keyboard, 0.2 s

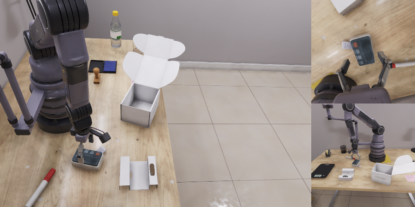R -175 675 476, 0 100 0, -17 0 -99, 75. Camera 1626, 6 68 74, 100 -9 0

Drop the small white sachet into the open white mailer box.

> f16 s3
